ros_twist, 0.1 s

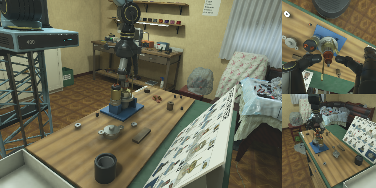R 551 119 179, 1 3 -100, -27 96 3, 38, tips 0 -33 159, 30 112 167, 0 29 160, -30 109 169. Base. Camera 913 -564 426, -35 86 -38, 91 41 10

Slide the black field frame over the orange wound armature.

twist: {linear: {x: 0.000, y: 0.000, z: 0.000}, angular: {x: 0.00, y: 0.00, z: 0.00}}
gripper: {position: 0.057}
thumb: {thumb_x: 0.000, thumb_y: -0.028, thumb_z: 0.052}
index: {index_x: 0.000, index_y: 0.026, index_z: -0.026}
middle: {middle_x: 0.000, middle_y: 0.036, middle_z: 0.050}
ring: {ring_x: 0.000, ring_y: 0.045, ring_z: -0.033}
cmd_vel: {linear: {x: 0.000, y: 0.000}, angular: {z: 0.00}}
